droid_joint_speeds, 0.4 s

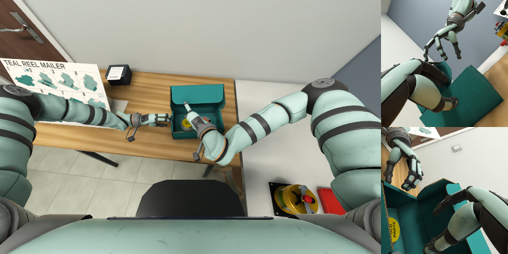R joints 80 39 -102 133 19 -107 119, 417 -7 149, 66 4 -75, 59 60 54, 66, tips 8 -7 103, 24 44 104, -1 100 102. L joints 78 54 -123 88 31 72 -4, 434 108 74, 10 -78 -62, -3 62 -78, 33, tips 13 -22 104, 18 -67 105, 3 -67 105. Torso joints 251. Base. Head 0 53. Camera 127 0 579, 50 0 -87, 0 -100 0

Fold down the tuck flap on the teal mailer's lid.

[-0.01, -0.01, -0.01, -0.02, -0.02, 0.02, 0.01, 0.18, 0.000, 0.000, 0.000, 0.000, 0.000, 0.000, 0.023, -0.015, 0.009, 0.47, 0.45, -0.09, 0.55, -0.06, -0.28, 0.37, 0.69, 0.000, 0.003, -0.001, 0.000, 0.018, 0.000, 0.000, 0.020, 0.000, 0.006, 0.000, 0.000, 0.000, 0.00, 0.00]
